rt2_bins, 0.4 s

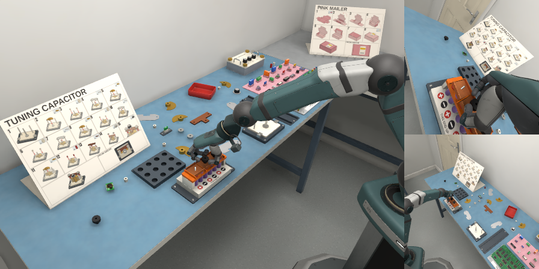R 589 -323 85, 0 0 -100, 84 -54 0, 13, tips 18 27 106, 17 67 108, 7 43 74. Base. Camera 858 413 797, -26 -75 -60, -95 31 3

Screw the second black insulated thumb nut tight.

0 115 111 128 127 128 119 219 128 128 128 128 128 128 128 128 128 128 128 128
